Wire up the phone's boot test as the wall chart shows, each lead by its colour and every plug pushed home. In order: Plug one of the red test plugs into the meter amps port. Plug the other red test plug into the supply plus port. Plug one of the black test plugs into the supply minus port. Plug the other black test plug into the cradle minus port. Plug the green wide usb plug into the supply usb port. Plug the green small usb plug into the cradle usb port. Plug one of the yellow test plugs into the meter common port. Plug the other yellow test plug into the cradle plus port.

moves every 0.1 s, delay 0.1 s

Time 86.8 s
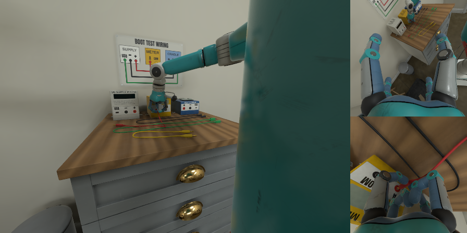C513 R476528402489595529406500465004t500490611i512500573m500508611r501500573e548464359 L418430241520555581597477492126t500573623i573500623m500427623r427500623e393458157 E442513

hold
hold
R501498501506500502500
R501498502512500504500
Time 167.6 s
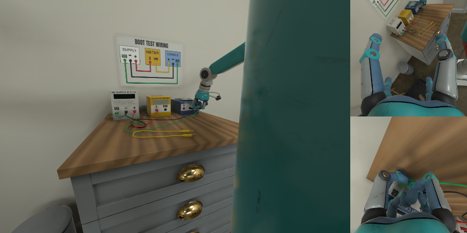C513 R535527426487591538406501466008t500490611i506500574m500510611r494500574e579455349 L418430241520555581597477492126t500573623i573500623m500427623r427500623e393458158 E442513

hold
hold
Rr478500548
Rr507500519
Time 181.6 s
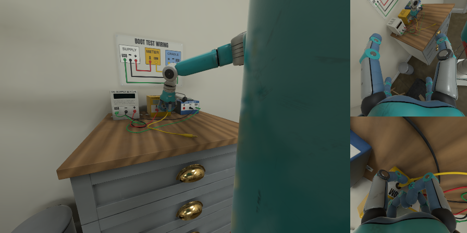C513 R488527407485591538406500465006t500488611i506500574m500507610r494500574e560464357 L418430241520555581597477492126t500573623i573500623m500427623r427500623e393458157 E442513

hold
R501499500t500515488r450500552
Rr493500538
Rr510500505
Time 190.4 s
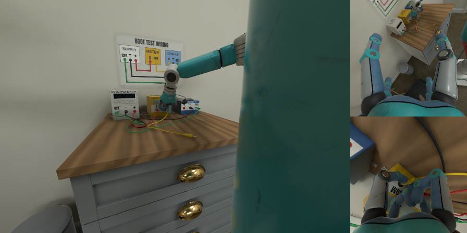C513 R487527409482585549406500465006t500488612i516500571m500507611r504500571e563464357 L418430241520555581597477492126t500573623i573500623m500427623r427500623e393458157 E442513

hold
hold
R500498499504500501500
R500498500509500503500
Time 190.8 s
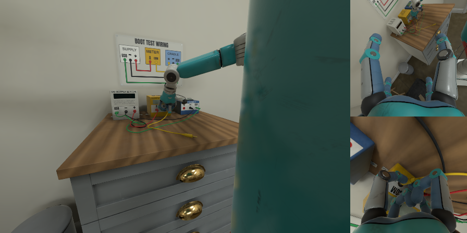C513 R487527409481584551406500465006t500488612i516500571m500508611r504500571e563464357 L418430241520555581597477492126t500573623i573500623m500427623r427500623e393458157 E442513

R500498500510500504500
R500498501509500504500
R499498503
R499498505499500500500
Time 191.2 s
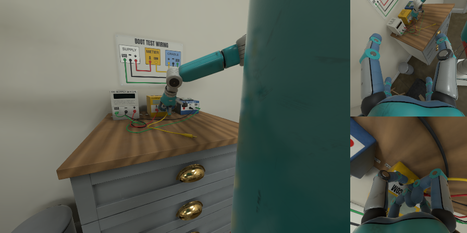C513 R487527410478577560406500465005t500489612i516500571m500508611r504500571e565464356 L418430241520555581597477492126t500573623i573500623m500427623r427500623e393458157 E442513

R498498506497500499500
R498499507
R498499507
R498499508
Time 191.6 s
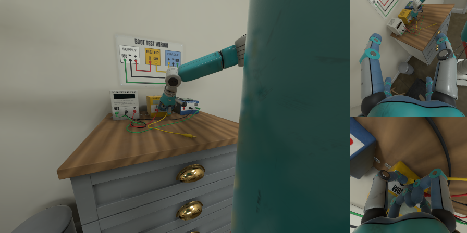C513 R487527411479579558406500465006t500488611i516500571m500507610r504500571e564465357 L418430241520555581597477492126t500573623i573500623m500427623r427500623e393458157 E442513

R497499510
R497499510
R497500510
R497500509
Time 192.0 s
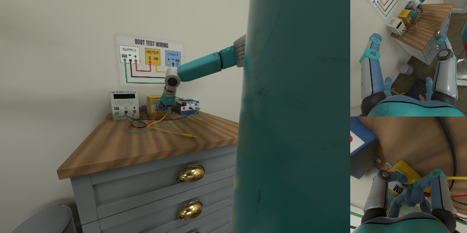C513 R486527412478579558406500465006t500488612i516500572m500507611r504500571e563465357 L418430241520555581597477492126t500573623i573500623m500427623r427500623e393458157 E442513

hold
hold
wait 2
R499500505
R500499502
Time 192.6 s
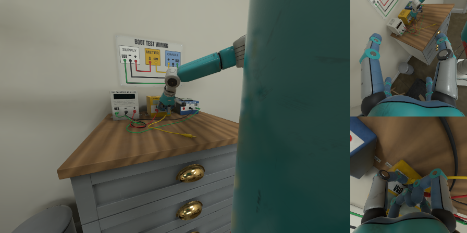C513 R486527413478578558406500465006t500488611i516500572m500507610r504500571e563465357 L418430241520555581597477492126t500573623i573500623m500427623r427500623e393458158 E442513

R500499501
R501499499
hold
hold
hold
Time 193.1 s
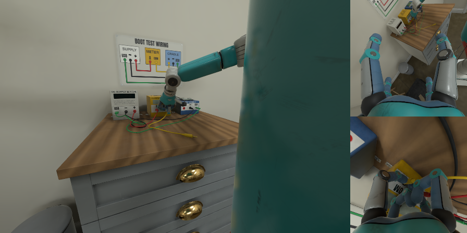C513 R486527412478578558406500465006t500488612i516500572m500507611r504500571e563465357 L418430241520555581597477492126t500573623i573500623m500427623r427500623e393458157 E442513

Rt500497499i576500541m500507500r493500538
Rt500496499m500510500r440500555
Ri576500540m500511500r405500541
R501499500t500497500i588500528m500507501r398500533
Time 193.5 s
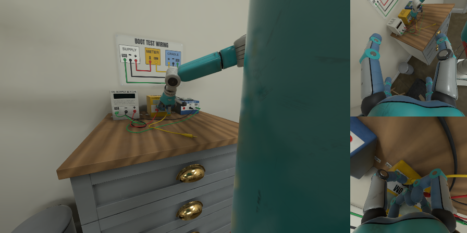C513 R486527412478579558406500465016t500485611i514500573m500514610r502500573e563465357 L418430241520555581597477492126t500573623i573500623m500427623r427500623e393458157 E442513

R502498501t500499500i592500524m500501501r389500520
R503497500t500501500i597500518r385500513
R503495498i596500519m500498500r382500505
R504493494i594500523r385500512
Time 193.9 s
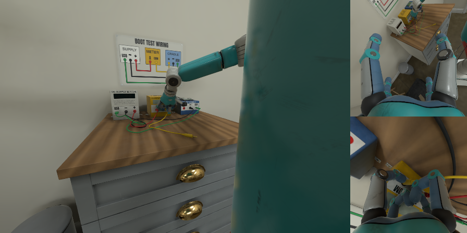C513 R487526411478578558406500465017t500485611i513500574m500516611r501500573e564464356 L418430241520555581597477492126t500573623i573500623m500427623r427500623e393458157 E442513

R504488491i585500533m500499500r400500533
R504484490i577500540r405500537
R505480487498501499500i579500538r407500539
R508477481495502498500i578500540
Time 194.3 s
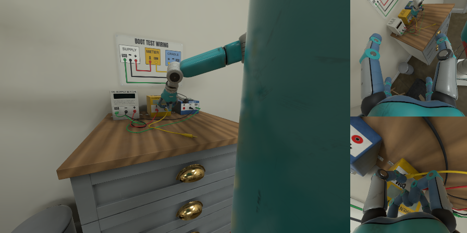C513 R489520407479579557406500466016t500486611i508500574m500515611r497500574e567461355 L418430241520555581597477492126t500573623i573500623m500427623r427500623e393458157 E442513

R509479475494509498500i587500535r409500536
R509487472495520499500i586500537
R509496471496527500500i584500538
R509500471498530500500i589500535
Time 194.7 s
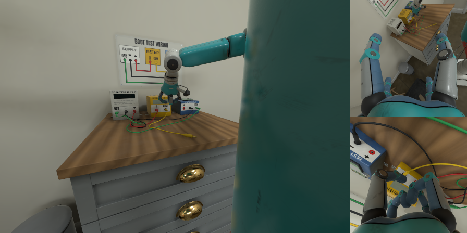C513 R493515395495584555400500491016t500486611i506500574m500515611r495500574e567459355 L418430241520555581597477492126t500573623i573500623m500427623r427500623e393458157 E442513

R509500471498530500500i585500538
R508500471498530501500i584500539
R509500472498531501500i587500537e482504505
R509500472498531501500i584500539e482502504
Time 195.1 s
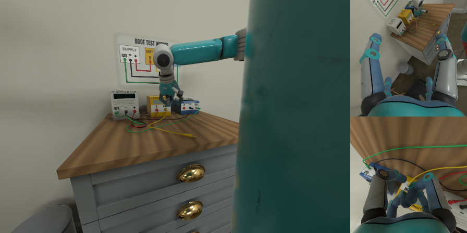C513 R498516383518585549407500535016t500485611i506500574m500515611r494500574e560461357 L418430241520555581597477492126t500573623i573500623m500427623r427500623e393458157 E442513

R509500471498531501500i588500536
R509501471499530501500i585500538
R509500472499530501500i589500535
R509500472498531501500i585500538e490499501
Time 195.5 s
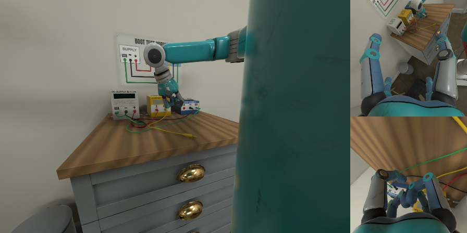C513 R502516370537586535431499573016t500486611i506500574m500515611r494500574e554463358 L418430241520555581597477492126t500573623i573500623m500427623r427500623e393458157 E442513

R509500472498531502500i583500540e494495500
R509500472499531502500i585500538e497492499
R510501472499531502500i584500539e501494499
R510501472500530502500i587500537e505497499
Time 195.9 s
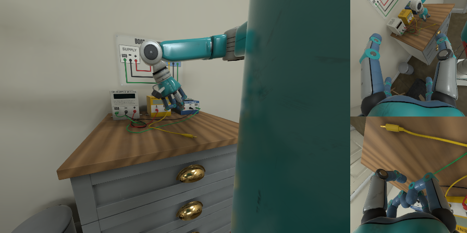C513 R506517358546587514471500596016t500486611i506500574m500515611r494500574e553460358 L418430241520555581597477492126t500573623i573500623m500427623r427500623e393458157 E442513

R510502472500531502500i584500539e507497498
R509504473500531502500i588500536
R508507475500528502500i585500538
R508511478499524501500i589500535
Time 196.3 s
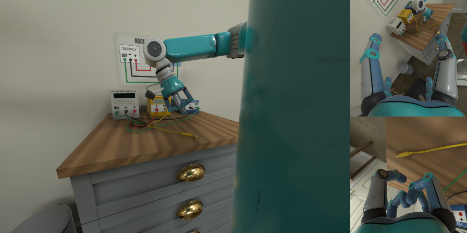C513 R510519346546589494515499599016t500485611i506500574m500515611r494500574e557459357 L418429241520555581597477492126t500573623i573500623m500427623r427500623e393458157 E442513

R507511483500519501500i585500538
R505509488500513501500i583500540
R503506493500508501500i585500538
Ri584500539
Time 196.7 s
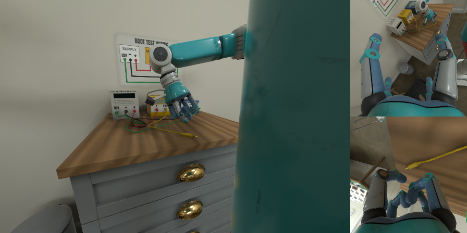C513 R512523340542589484536500593016t500486611i506500574m500515611r494500574e560459357 L418429241520555581597477492126t500573623i573500623m500427623r427500623e393458157 E442513

Ri587500537
Ri584500539
Ri588500536
R500502500500501500500i585500538
R499507500500502500500i589500535
R498513500500504500500i585500538
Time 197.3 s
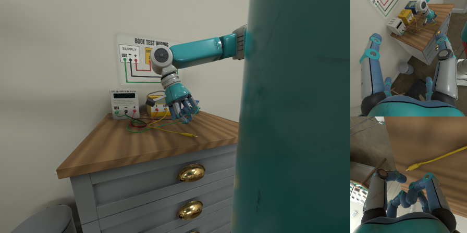C513 R512525340542589483538500593016t500486611i506500574m500515611r494500574e559460357 L418429241520555581597477492126t500573623i573500623m500427623r427500623e393458157 E442513

R498517501500505500500i583500540
R498518501500505500500i585500538
R499517500500504500500i584500539
R499514500i587500537
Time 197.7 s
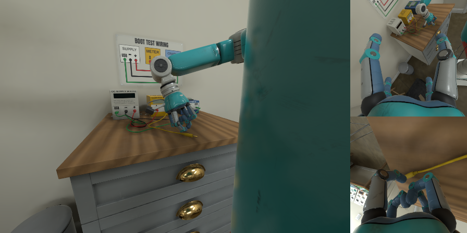C513 R511532340541589480544500590016t500485611i506500574m500515611r494500574e558463358 L418429241520555581597477492126t500573623i573500623m500427623r427500623e393458157 E442513

R500510500i584500539
R500505499i588500536
Ri585500538
Rt500499501i589500535
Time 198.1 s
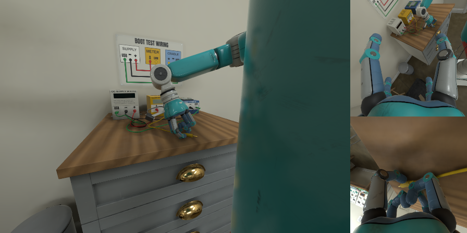C513 R510536340541589480545500589015t500486610i506500574m500514611r494500574e557465358 L418429241520555581597477492126t500573623i573500623m500427623r427500623e393458157 E442513

R501500500i585500538m500501501
Ri583500540
Rt500504501i590500534m500496501r409500534
hold
Rt500505501m500496501
Rt500505500m500495500
Rt500503498m500495497r410500535
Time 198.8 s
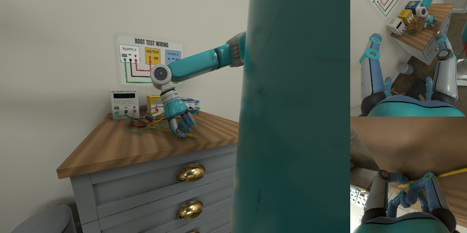C513 R510535340541589480545500589008t500490611i506500574m500511611r494500574e557465358 L418429241520555581597477492126t500573623i573500623m500427623r427500623e393458157 E442513

Rt500509493i586500538m500486489r414500538
Rt500514487i581500541m500479480r418500542
Rt500515486i577500544m500477478r423500544
Rt500515486i574500545r426500546
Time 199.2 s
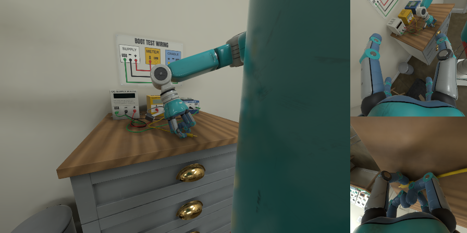C513 R510536340541589480545500589006t500491610i506500574m500511610r494500574e557465358 L418429241520555581597477492126t500573623i573500623m500427623r427500623e393458157 E442513

Ri572500546r428500547
Rt500515487i570500547m500477479r428500547
Rr428500548
hold
hold
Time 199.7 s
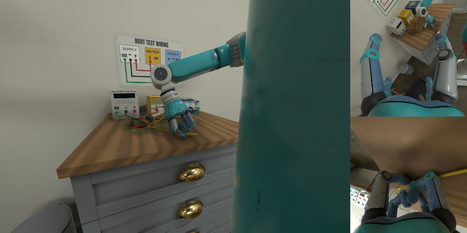C513 R510536340541589480545500589004t500493610i508500574m500510610r496500574e557465358 L418429241520555581597477492126t500573623i573500623m500427623r427500623e393458157 E442513

R501494500i568500547r429500548
R501488500
R501479502500497500500t500513488i567500548m500479481r429500548
R502473506500493500500t500510492i565500548m500483487r430500549
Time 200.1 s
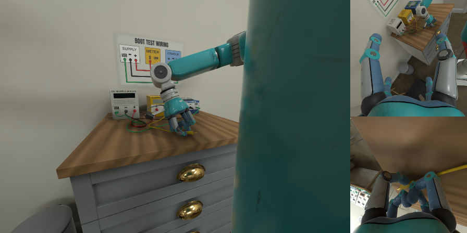C513 R510533340541589480544500590004t500492610i508500574m500510610r497500574e558463357 L418429241520555581597477492126t500573623i573500623m500427623r427500623e393458157 E442513

R504477515500485500500t500507495m500489492r431500549
R505484523500478500500i566500548r430500549
R506488528500473500500r429500548
R507490530500471500500i566500548
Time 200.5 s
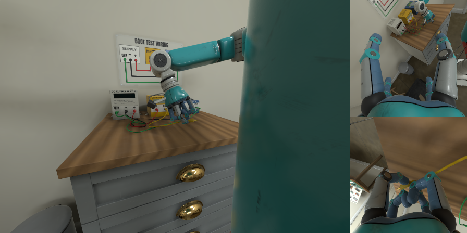C513 R512524348544589491520500598005t500492611i509500574m500510611r497500574e559460357 L418429241520555581597477492126t500573623i573500623m500427623r427500623e393458157 E442513

R507491530500471499500
R507492529500471499500
R507494529501470500500
R507496530501470500500
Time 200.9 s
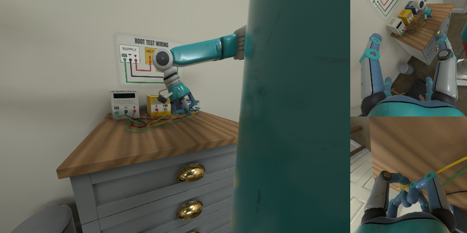C513 R514521362544589510476501597005t500492611i508500574m500510611r496500574e563459356 L418429241520555581597477492126t500573623i573500623m500427623r427500623e393458157 E442513

R507497529500471499500
R507497530500471499500
R507499530501470500500
R508500530501470500500
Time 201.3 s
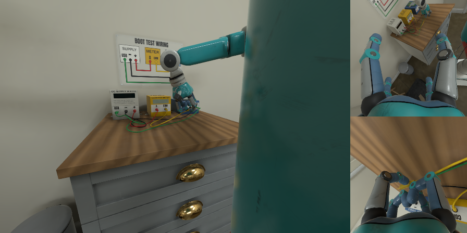C513 R517520376536589528437500578005t500492611i508500574m500510610r496500574e569457353 L418429241520555581597477492126t500573623i573500623m500427623r427500623e393458157 E442513

R508500530500470500500
R507500530500470500500
R507500530501471500500
R507501530501470499500
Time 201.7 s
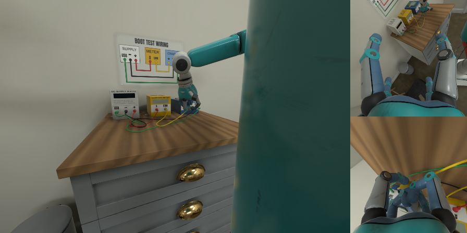C513 R519521389520589541410500543005t500492611i508500574m500510611r496500574e577454349 L418429241520555581597477492126t500573623i573500623m500427623r427500623e393458157 E442513

R506502530500470499500
R505503529500471500500
R502504528500472500500
R499506526501473500500t500508493i567500548m500487491r428500548
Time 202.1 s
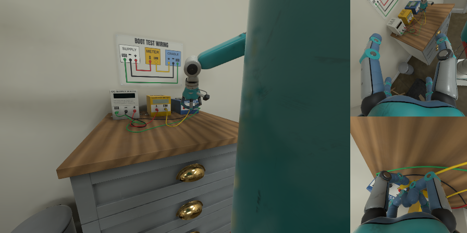C513 R520523404498589546400500496005t500492611i508500574m500510610r496500574e581452346 L418429241520555581597477492126t500573623i573500623m500427623r427500623e393458157 E442513

R497508521501477500500t500507494m500489493
R496507516500481500500
R496505511500486500500
R497503507500492500500
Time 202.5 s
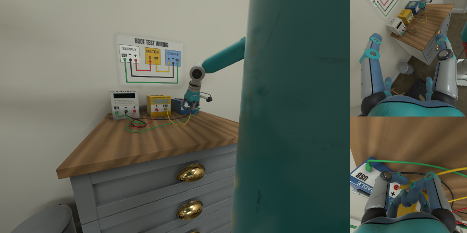C513 R518527411486589544405500469005t500492611i508500574m500510611r496500574e580453347 L418429241520555581597477492126t500573623i573500623m500427623r427500623e393458157 E442513

R499501502500496500500
R500499500
hold
hold
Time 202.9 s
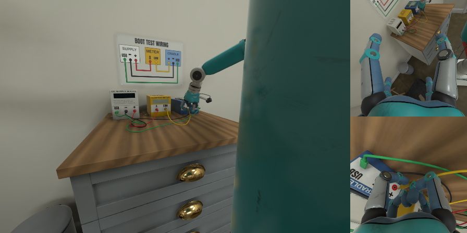C513 R518527412483589543407500464005t500492610i508500574m500510611r496500574e580454347 L418429241520555581597477492126t500573623i573500623m500427623r427500623e393458157 E442513

R501498500
R501498502497501498500
R501498503493501497500
R500498503492501497500
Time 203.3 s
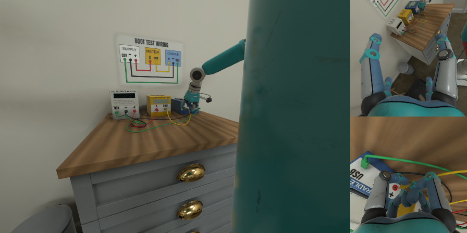C513 R518527413485590540406500465005t500492610i508500574m500510611r496500574e578455349 L418429241520555581597477492126t500573623i573500623m500427623r427500623e393458157 E442513

R500498503493500498500
R500498503495500499500m500488492
R500498504497500499500
R499499503
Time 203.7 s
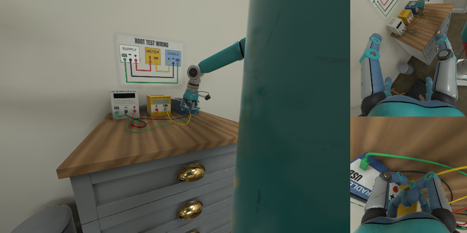C513 R518527414488594532406500465005t500491611i508500574m500510611r496500574e576456350 L418429241520555581597477492126t500573623i573500623m500427623r427500623e393458157 E442513

R498499503e494499503
R498499504500501500500
R497499503
R498501503
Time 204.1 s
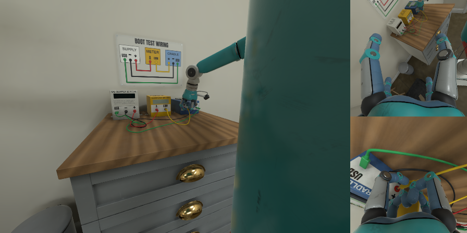C513 R517527416489594531406500466005t500492611i508500574m500510611r496500574e573457352 L418430241520555581597477492126t500573623i573500623m500427623r427500623e393458157 E442513

R499500504
R499499504
R499498504
R499498504
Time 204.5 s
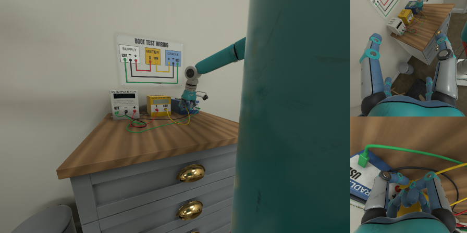C513 R516528417489594531406500466005t500491610i508500574m500510611r496500574e572458352 L418430241520555581597477492126t500573623i573500623m500427623r427500623e393458157 E442513

R499498505t500509494m500487490
R500499500t500511492m500484487
hold
Rt500511491
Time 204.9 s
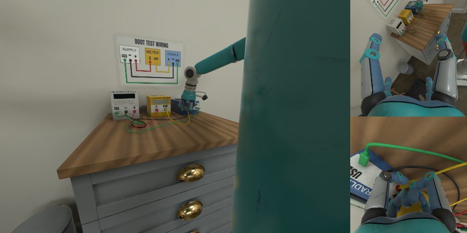C513 R516528418488594531406500466005t500491611i508500574m500510611r496500574e572458352 L418430241520555581597477492126t500573623i573500623m500427623r427500623e393458157 E442513

hold
hold
hold
Rr469500551
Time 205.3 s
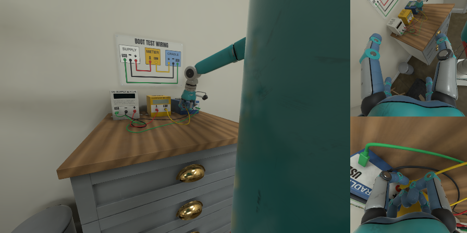C513 R516528418489594531406500466005t500492611i508500574m500510611r496500574e572458352 L418430241520555581597477492126t500573623i573500623m500427623r427500623e393458157 E442513

Rr504500524
Rr510500496
hold
Ri565500548r510500496
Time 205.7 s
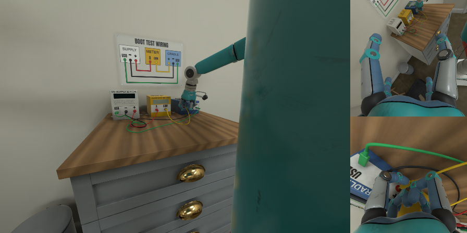C513 R516528418489594531406500466005t500491611i511500573m500510611r499500573e572458352 L418430241520555581597477492126t500573623i573500623m500427623r427500623e393458157 E442513

Rr509500496
hold
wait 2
R501498501506500502500
R501498501512500504500
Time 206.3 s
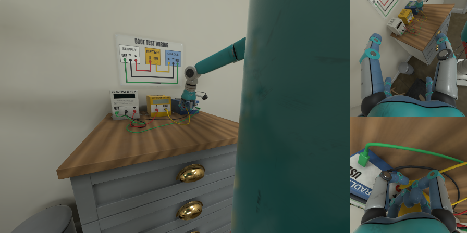C513 R516528418488594532406500466005t500492611i513500572m500510611r501500572e573457352 L418430241520555581597477492126t500573623i573500623m500427623r427500623e393458157 E442513

R501497502514500505500
R501497502514500505500
R500498502515500505500
R500498502514500505500
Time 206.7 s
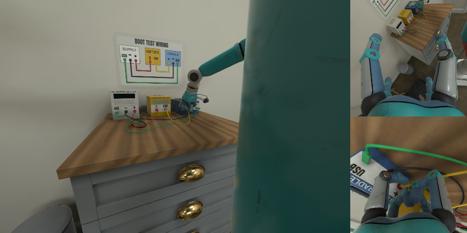C513 R516528418482585550406500466005t500492611i513500572m500510611r501500572e578455349 L418430241520555581597477492126t500573623i573500623m500427623r427500623e393458157 E442513

R499498503507499503500
R499498504500499500500
R498497505497500499500
R498497506
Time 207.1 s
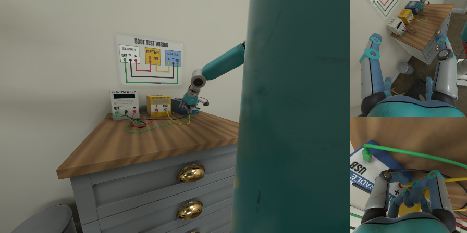C513 R515528419480580556406501465006t500491611i513500572m500510611r501500572e578455349 L418430241520555581597477492126t500573623i573500623m500427623r427500623e393458157 E442513

R498498507
R497498507
R497498508
R497498509r509500495
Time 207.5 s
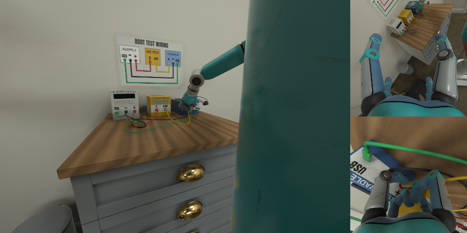C513 R515528421480581555406500465005t500492610i513500572m500510611r501500572e577456350 L418430241520555581597477492126t500573623i573500623m500427623r427500623e393458157 E442513

R497499509
R497498508
R497498509r509500495
Rr509500495
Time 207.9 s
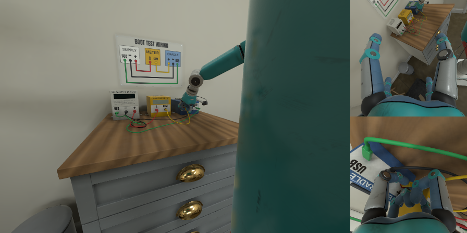C513 R514528422480581555406500465006t500491610i514500572m500510610r502500572e576457350 L418430241520555581597477492126t500573623i573500623m500427623r427500623e393458157 E442513

Rr509500495
hold
R498498506
R499498503
R500497500
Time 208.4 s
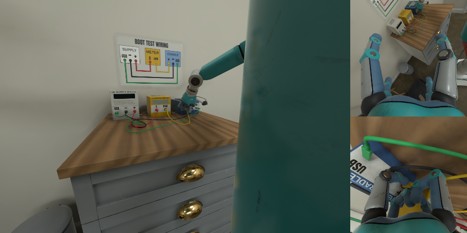C513 R514528422480581555406500465005t500492610i514500572m500510610r503500572e577456350 L418430241520555581597477492126t500573623i573500623m500427623r427500623e393458157 E442513

R500497498
R501497497
hold
hold
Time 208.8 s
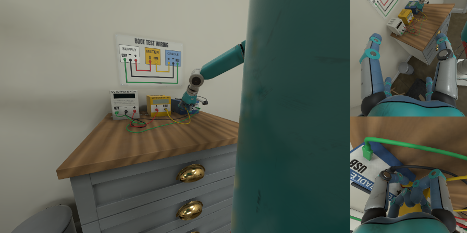C513 R515527421480581555406500465006t500491611i514500572m500510611r503500572e578456349 L418430241520555581597477492126t500573623i573500623m500427623r427500623e393458157 E442513

Rt500508493i541500554m500487490r507500496
Rt500503498i508500543m500495497r505500497
Rt500500499i495500517m500501500r503500497
Rt500499499i499500499m500502500
R500499499t500497499i500500498m500504500r504500497
Rt500497500i501500501r505500501
